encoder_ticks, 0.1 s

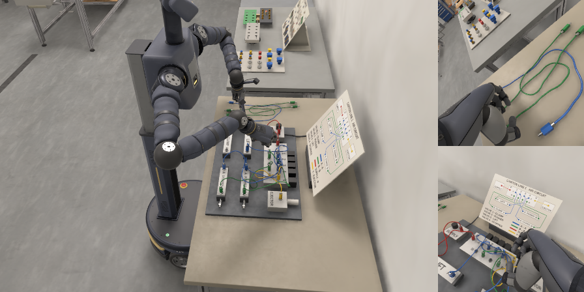R joints 58 76 -69 132 61 -49 58, 441 -200 240, -6 34 -94, 98 18 0, 11, tips 17 28 106, 17 65 108, 6 43 74, -10 40 66, -21 39 60. L joints 34 67 -80 133 37 -95 163, 290 291 53, 4 -28 -96, 2 -96 28, 13, tips 17 -27 106, 17 -67 107, 6 -43 74, -10 -40 66, -21 -39 59. Torso joints 780. Base. Camera 508 -1379 1250, -16 73 -66, 98 17 -4
2705,2913,1268,3547,2738,1492,2707,11,17,28,106,17,65,108,6,43,74,-10,40,66,-21,39,60,2437,2806,1136,3566,2467,971,3908,13,17,-27,106,17,-67,107,6,-43,74,-10,-40,66,-21,-39,59,780,0,0,2048

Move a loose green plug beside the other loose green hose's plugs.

2705,2913,1268,3543,2741,1493,2703,11,17,28,106,17,65,108,6,43,74,-10,40,66,-21,39,60,2387,2887,1146,3609,2480,1044,3989,13,17,-27,106,17,-66,107,6,-43,74,-10,-40,66,-21,-39,60,780,0,0,2048
